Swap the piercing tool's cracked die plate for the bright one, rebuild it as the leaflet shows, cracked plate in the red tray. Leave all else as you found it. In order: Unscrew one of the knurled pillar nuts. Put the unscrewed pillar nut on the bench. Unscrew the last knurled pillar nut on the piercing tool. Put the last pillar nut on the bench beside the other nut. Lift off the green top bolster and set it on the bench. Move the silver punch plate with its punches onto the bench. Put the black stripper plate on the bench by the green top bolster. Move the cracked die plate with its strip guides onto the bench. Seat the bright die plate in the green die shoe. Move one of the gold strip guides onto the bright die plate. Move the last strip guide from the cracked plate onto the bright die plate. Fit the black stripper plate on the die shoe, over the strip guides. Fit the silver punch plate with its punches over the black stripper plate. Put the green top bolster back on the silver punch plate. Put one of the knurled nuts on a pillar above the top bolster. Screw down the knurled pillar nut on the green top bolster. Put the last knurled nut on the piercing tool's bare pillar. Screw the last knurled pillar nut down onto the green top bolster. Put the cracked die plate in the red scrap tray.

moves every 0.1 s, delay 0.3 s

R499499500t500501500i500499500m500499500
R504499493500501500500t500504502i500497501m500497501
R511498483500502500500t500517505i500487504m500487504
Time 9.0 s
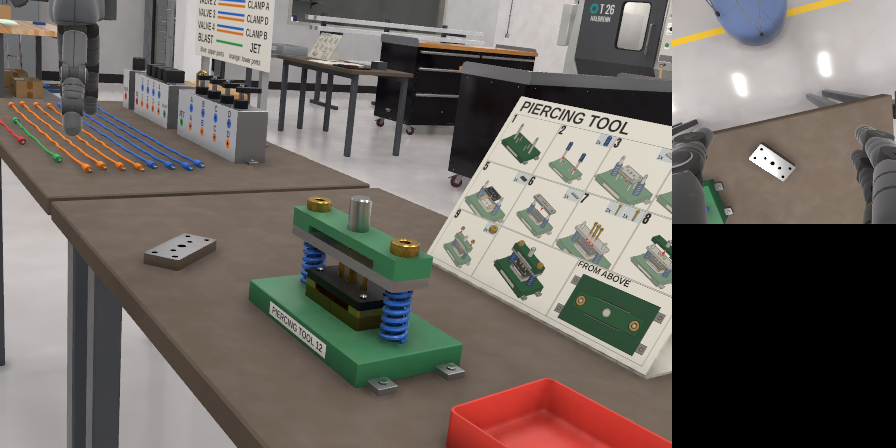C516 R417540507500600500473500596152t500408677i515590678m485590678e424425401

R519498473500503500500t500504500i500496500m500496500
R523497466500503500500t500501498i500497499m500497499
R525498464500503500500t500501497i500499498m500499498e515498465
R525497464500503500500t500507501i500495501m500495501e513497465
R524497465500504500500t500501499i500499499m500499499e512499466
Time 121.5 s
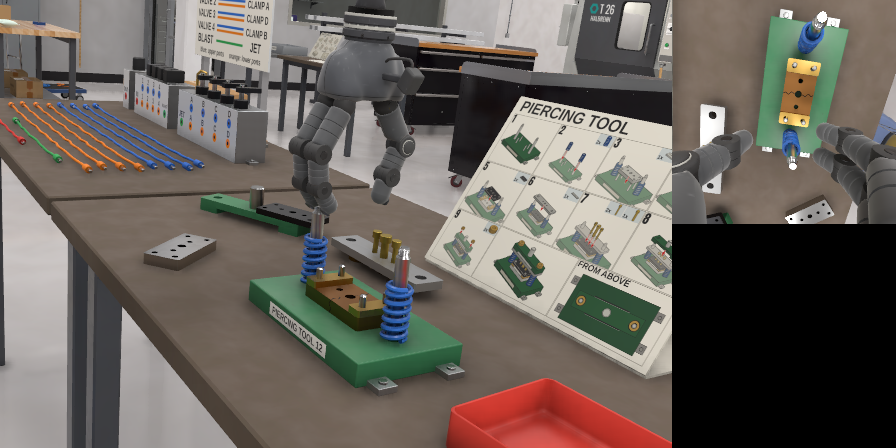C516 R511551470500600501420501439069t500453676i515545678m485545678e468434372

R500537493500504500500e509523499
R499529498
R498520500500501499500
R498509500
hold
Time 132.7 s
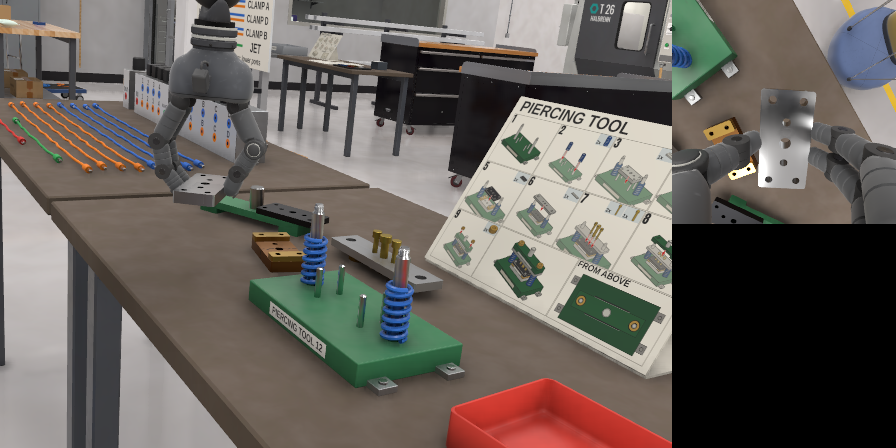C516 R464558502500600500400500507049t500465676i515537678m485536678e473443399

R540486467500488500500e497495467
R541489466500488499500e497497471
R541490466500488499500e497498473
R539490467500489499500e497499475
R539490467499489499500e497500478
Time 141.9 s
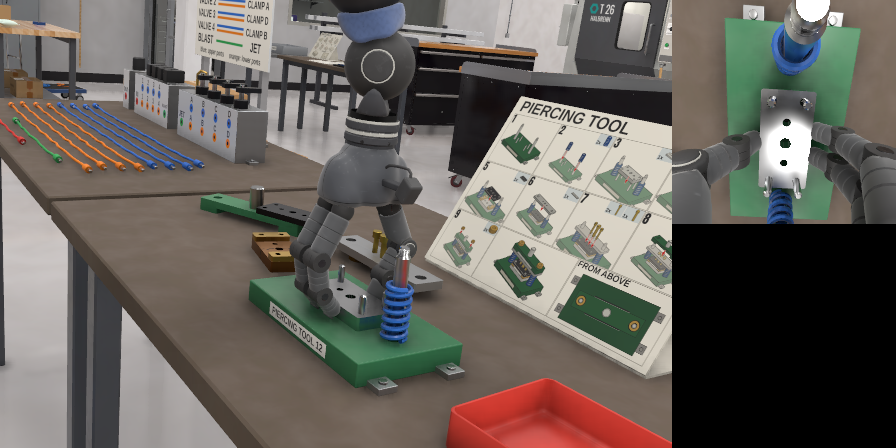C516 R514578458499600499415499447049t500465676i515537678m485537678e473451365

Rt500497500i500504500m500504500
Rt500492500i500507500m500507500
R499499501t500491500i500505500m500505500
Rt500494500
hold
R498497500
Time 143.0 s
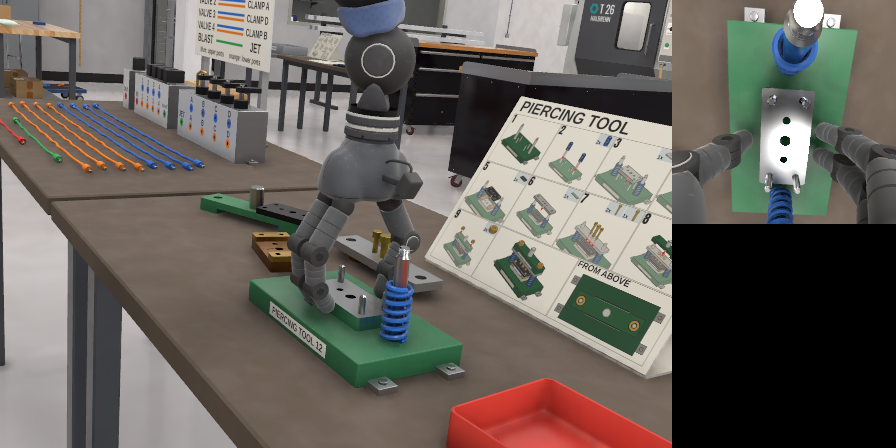C516 R514576458500600499415499447068t500454676i515545678m485545678e473450365

R487459525500503500500e494479519
R483468533499503500500e497484527
R480476540499504501500e499490532
R478485545500504501500e501495537
R476493548500504500500e502499540
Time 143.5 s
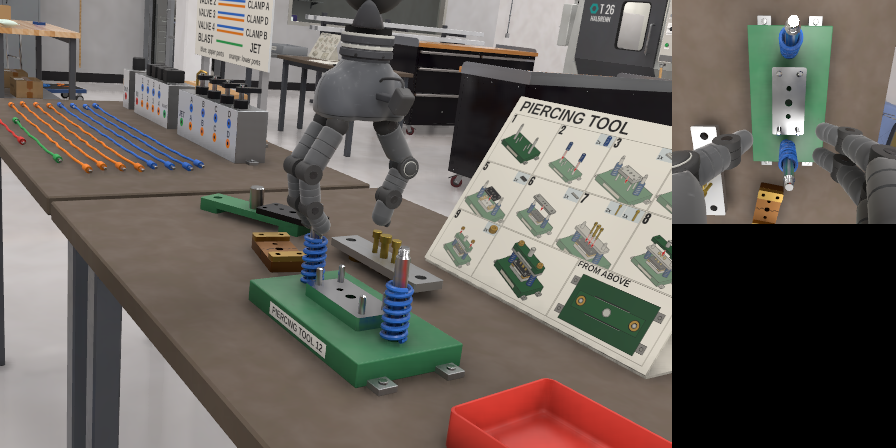C516 R511556465501600500413501451069t500454676i515545678m485545678e469439368

R476502549500503500500t500501500i500499500m500499500e503504541
R476509548500503500500e504509542
R478518543500503500500e505515538
R481527537501504500500e507520534
R486537527501504500500
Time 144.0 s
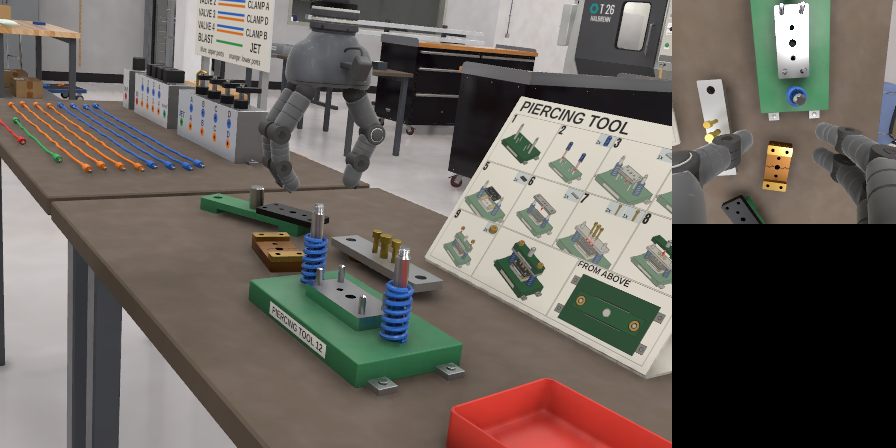C516 R500551491500600499409500458068t500454676i515544678m485544678e470436387

R489543519501503500500
R493541511501503500500
R496533506
R498519502
R498507500500501499500
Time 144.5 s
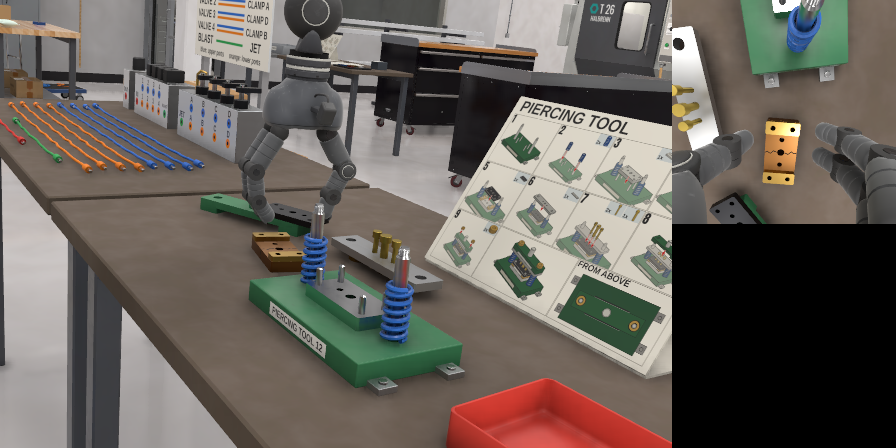C516 R493569507499600499407499463067t500454676i515544678m485544678e474446404

hold
hold
R500506502501499500500
R501514502e502509504
R500517502
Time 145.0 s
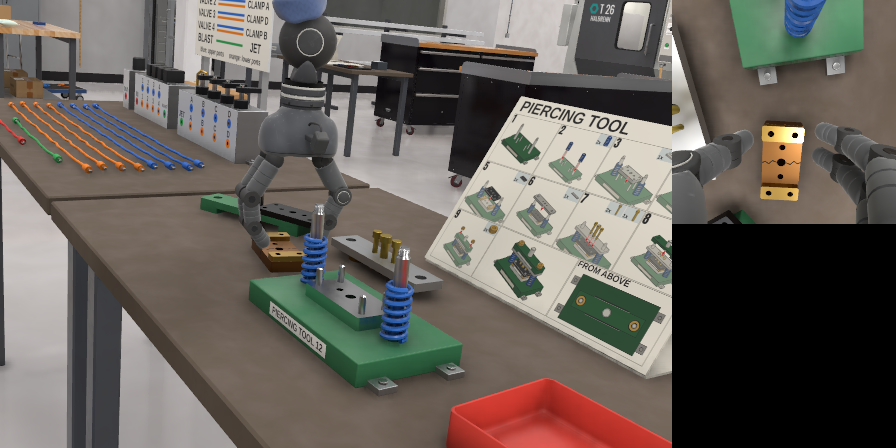C516 R492576508500600500406500466067t500454676i515544678m485544678e476452406

R499513501
R498507501
hold
hold
Rt500504500i500496500m500496500
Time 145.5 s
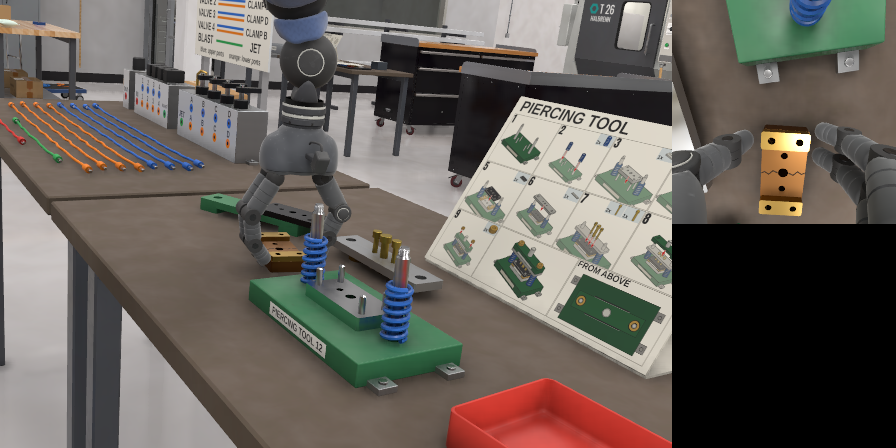C516 R493583508500600500406500465067t500454676i515544678m485544678e476455407

Rt500512500i500489500m500489500
Rt500503500i500498500m500498500
Rt500502500i500498500m500498500
Rt500501500i500499500m500499500
Rt500506499i500495499m500495499
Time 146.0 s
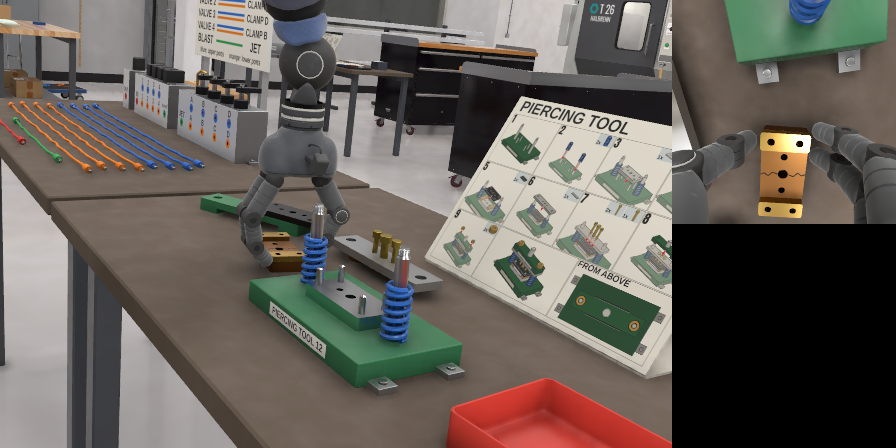C516 R493583508500600501406500465055t500461676i515538678m485538678e476456407

Rt500509499i500493499m500493499
Rt500500501i500499500m500499500
Rt500502500i500498500m500497500
Rt500506499i500495499m500495499
Rt500509498i500493499m500493499
hold
Rt500509498i500492499m500492499
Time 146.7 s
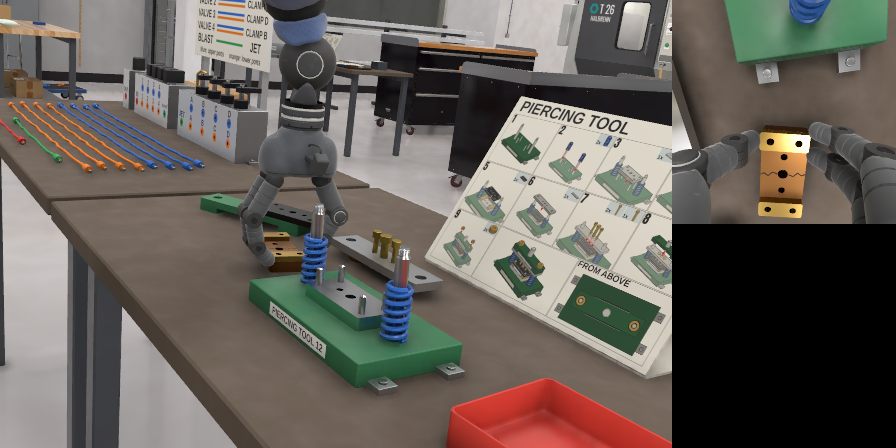C516 R493583508500600501406500465051t500463677i515537678m485537678e476456407

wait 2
R499487500
R500474499500499500500
R501460495500498500500
R503452489499497500500
R508450482499497500500e491470482
R511453475499497500500
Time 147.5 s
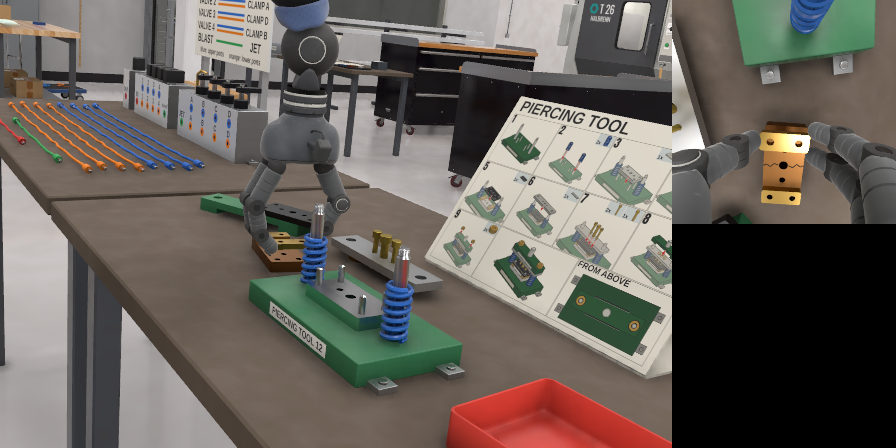C516 R493576508500600501407500464050t500463677i515536678m485536678e476453406

R515460467500497500500
R519466461500496500500
R522474456499496500500
R522479454499497500500e495491464
R522486453499497500500e495494463
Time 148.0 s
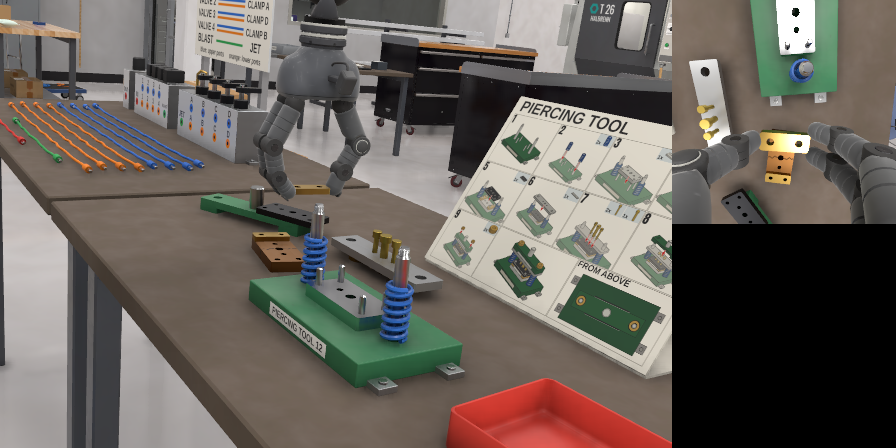C516 R499554495500600501409501459050t500463677i515536678m485536678e471439394

R523490451499497500500e496498463
R523497451499497500500e497503464
R523504453500497500500e498506466
R520514459500497500500
R516522465499497500500
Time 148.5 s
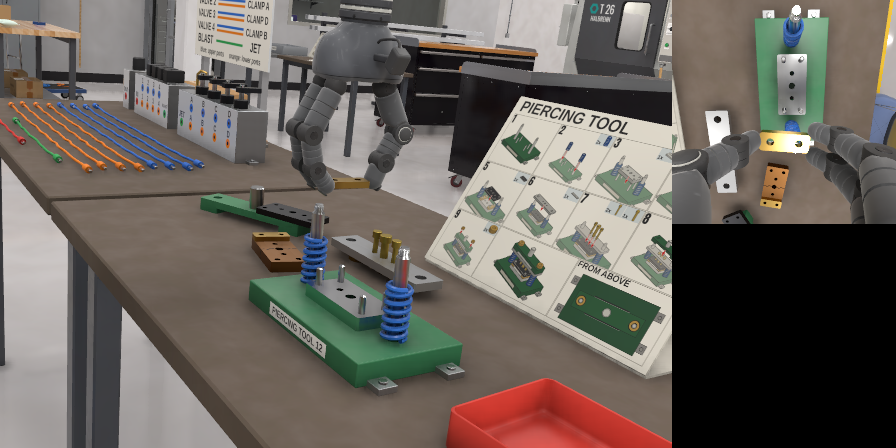C516 R511546469500600500412500453050t500463677i515536678m485536678e468435373

R512532474499497499500
R508539481499498499500
R504537490500498499500e507519496
R501530495
R499515499500499499500
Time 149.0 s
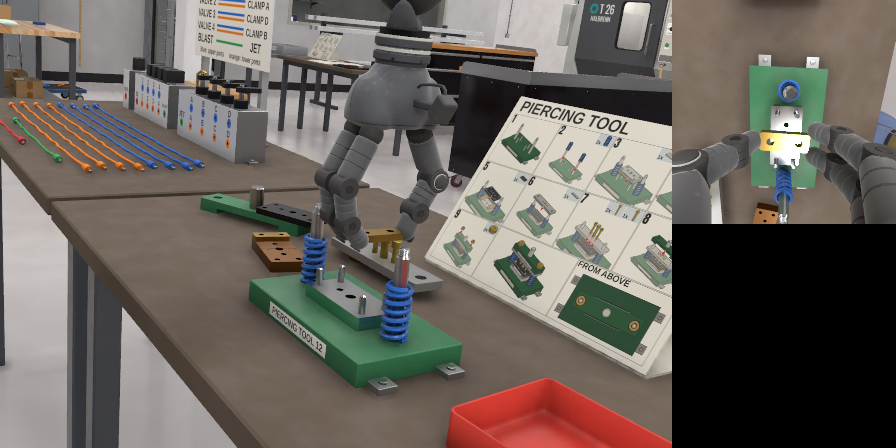C516 R519558450499600500414500448050t500463677i515536678m485536678e467440358

hold
R498498501
hold
hold
R499501501
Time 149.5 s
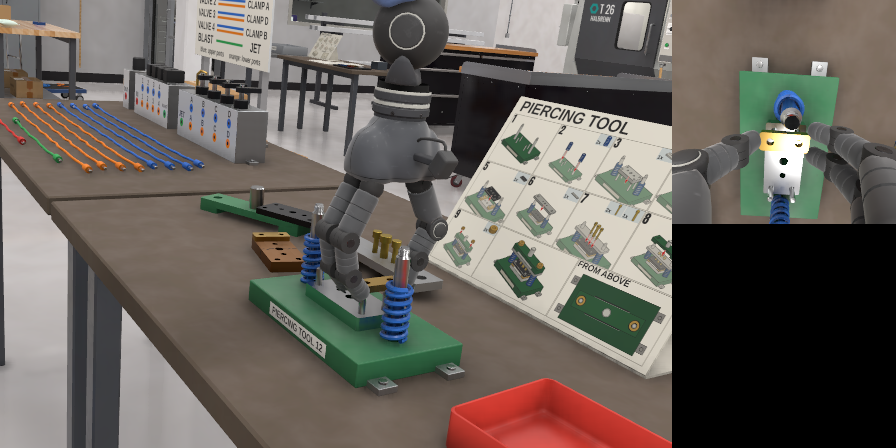C516 R520569448500600500415500447050t500463677i515536678m485536678e470446357

R498503501500499500500
R498504501
R498504501
R498504500
R499497500
R499496501
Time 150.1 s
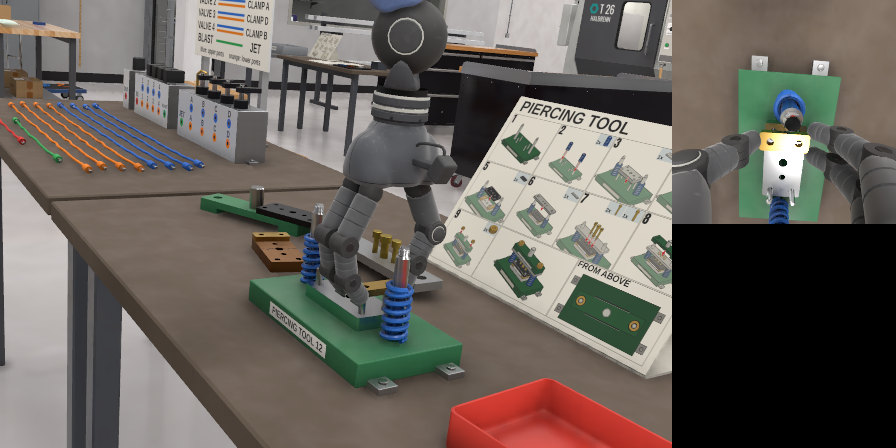C516 R520570448500600500416500446050t500463677i515536678m485536678e470447357

hold
hold
hold
hold
R498495500
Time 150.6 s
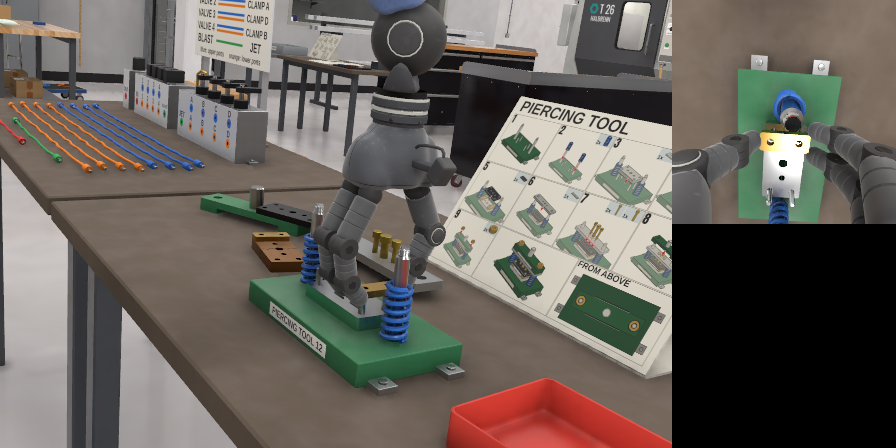C516 R520571448500600500416500446050t500463676i515536678m485536678e470447357

R498492500
R498492501
R499496501
hold
hold
hold
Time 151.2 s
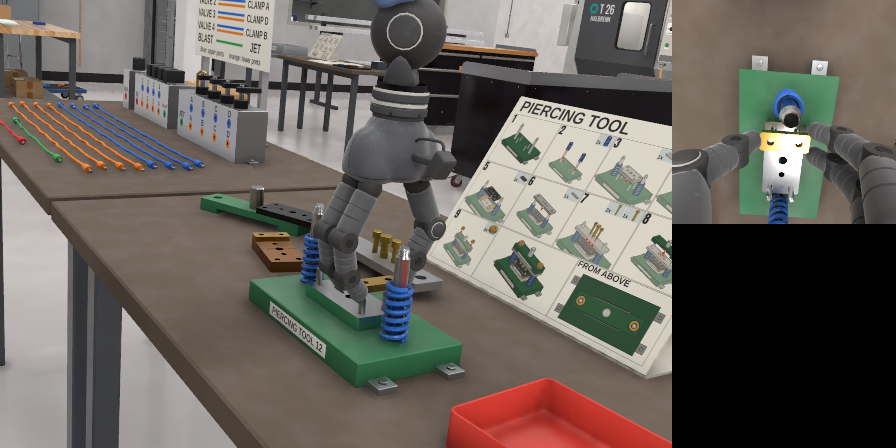C516 R520569448500600500416500446050t500463676i515536678m485536678e470446357

hold
R498499500
R498501500
R498504500
R498504499500499500500
R498504500
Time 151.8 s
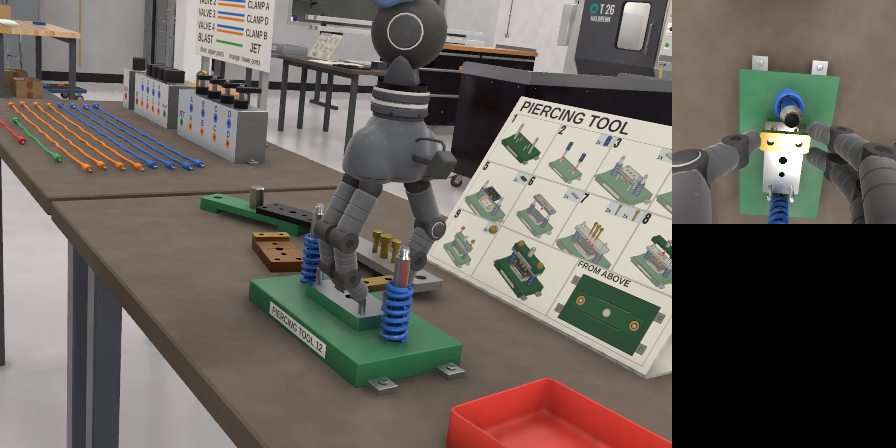C516 R520569448500600500416500446050t500463676i515536678m485536678e470447357

R499504500
R499504501
R498504501
R498504501
R498504500
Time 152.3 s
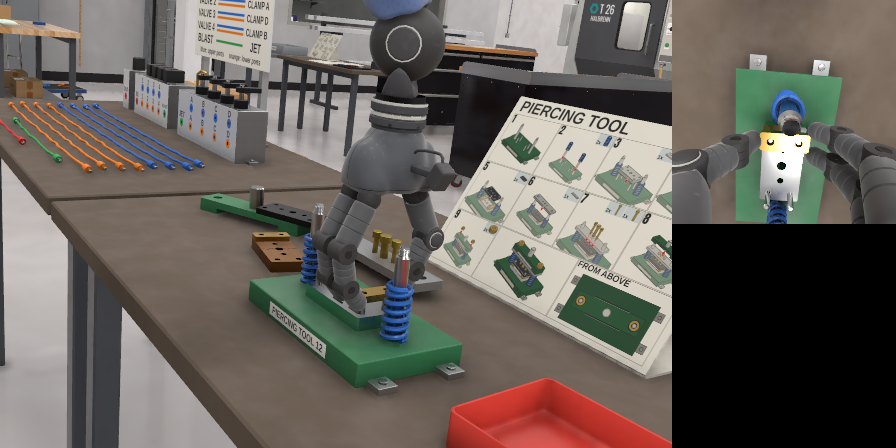C516 R520572448500600500416500445050t500463676i515536678m485536678e470448357

R498504500
R498504501
R499503501
hold
R498497500
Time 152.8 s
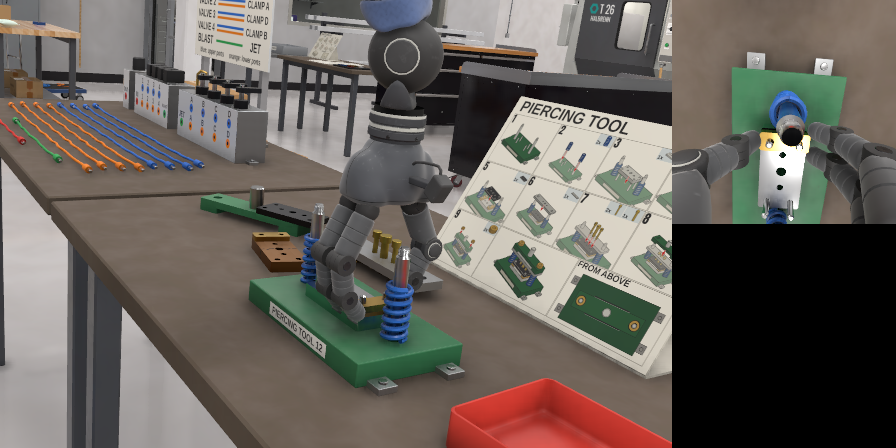C516 R520575448500600500416500445050t500463677i515536678m485536678e471450357

hold
hold
hold
hold
hold
R499498501500500501500
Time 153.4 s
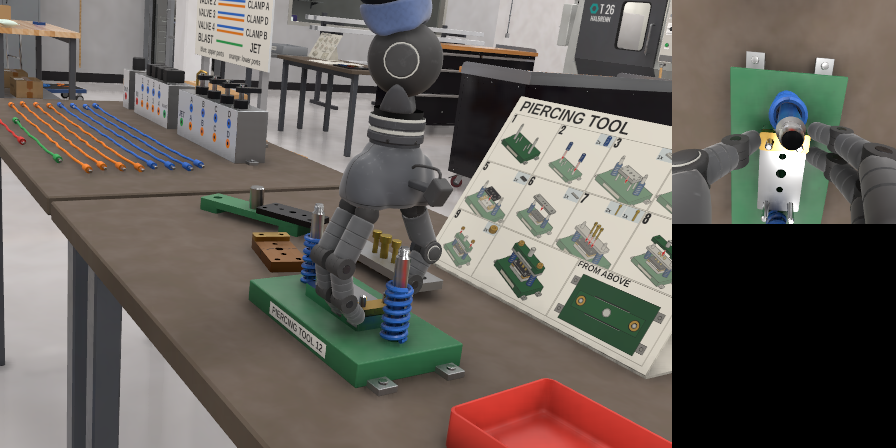C516 R520576448500600500416500445050t500463677i515536678m485536678e471450357

R499498501499500504500
R499499501499500505500
R500501501499500504500
R499502500499500503500
hold
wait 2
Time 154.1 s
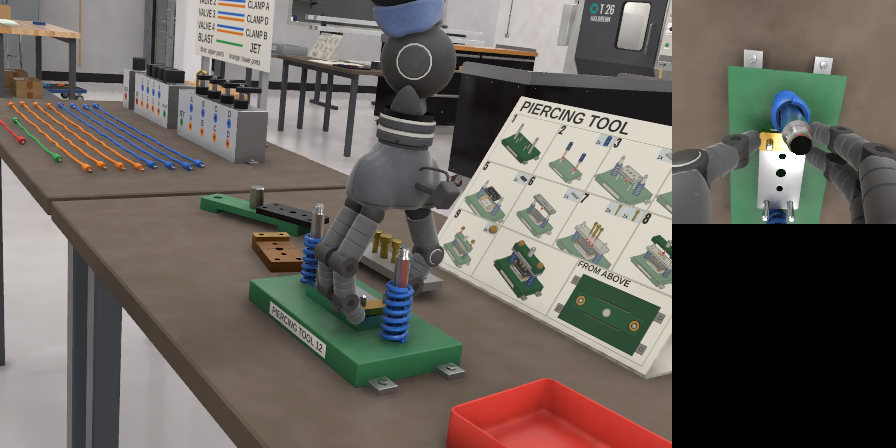C516 R520576448494600499416495445050t500463676i515536678m485536678e472451360

R499498500500500500500
hold
hold
hold
R498499501t500506499i500495499m500495499
